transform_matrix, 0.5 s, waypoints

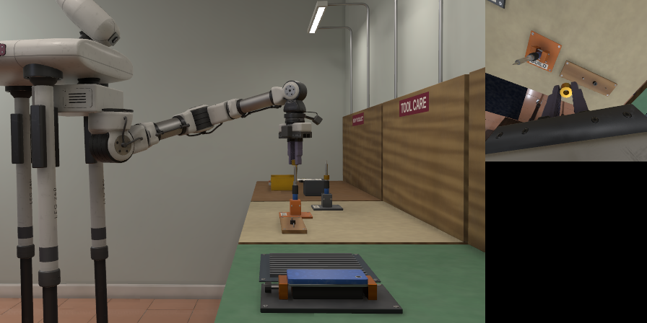R 784 181 195, 0 0 -100, 69 -72 0, 21. Camera 868 -1431 255, -16 99 -4, 99 16 -1
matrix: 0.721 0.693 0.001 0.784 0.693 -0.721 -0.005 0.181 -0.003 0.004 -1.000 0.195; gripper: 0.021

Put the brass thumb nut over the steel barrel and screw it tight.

matrix: 0.614 0.789 -0.003 0.778 0.789 -0.614 -0.010 0.279 -0.010 0.003 -1.000 0.208; gripper: 0.000
